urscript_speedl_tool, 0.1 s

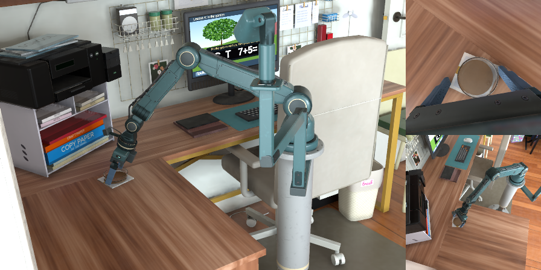R -360 825 1558, -43 90 8, 19 0 98, 110. Camera 851, -2 41 91, 100 5 0

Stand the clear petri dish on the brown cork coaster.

speedl(in_tool([0.024, 0.000, -0.044, 0.00, 0.00, 0.00]), a=5)
rq_move(0)
